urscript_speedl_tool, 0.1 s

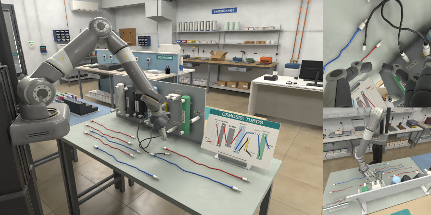R 13 542 1149, 24 89 38, -10 -36 93, 23, tips 0 -24 158, 30 124 157, 0 22 160, -30 119 162. Base. Camera 670, 0 31 95, 100 1 0

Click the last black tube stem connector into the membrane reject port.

speedl(in_tool([0.017, -0.050, 0.096, 0.80, -0.20, 0.26]), a=5)
rq_move(216)
set_thumb([0.000, 0.000, 0.000])
set_index([0.000, 0.000, 0.000])
set_middle([0.000, 0.000, 0.000])
set_ring([0.000, 0.000, 0.000])
set_base([0.000, 0.000, 0.00])
